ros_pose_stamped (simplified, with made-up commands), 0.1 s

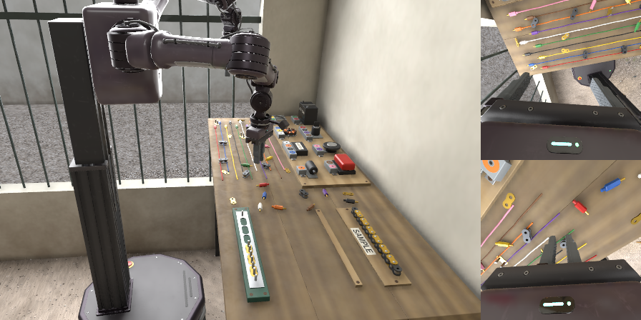R 447 -114 73, 0 0 -100, -67 -75 0, 17. L 418 292 289, 0 0 -100, -36 -93 0, 110. Base. Camera 158 -1169 596, 19 88 -44, 98 -20 2
right_pose: {position: {x: 0.4473, y: -0.1140, z: 0.0729}, orientation: {x: 0.934, y: -0.356, z: -0.001, w: 0.000}}
right_gripper: {position: 0.0166}
left_pose: {position: {x: 0.4183, y: 0.2919, z: 0.2893}, orientation: {x: 0.983, y: -0.184, z: -0.002, w: 0.000}}
left_gripper: {position: 0.1100}
base: {forward: 0.0000, left: 0.0000, turn_left: 0.000}

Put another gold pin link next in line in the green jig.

right_pose: {position: {x: 0.4646, y: -0.0577, z: 0.0733}, orientation: {x: 0.956, y: -0.294, z: -0.001, w: 0.001}}
left_pose: {position: {x: 0.4181, y: 0.2922, z: 0.2888}, orientation: {x: 0.983, y: -0.184, z: -0.002, w: 0.001}}
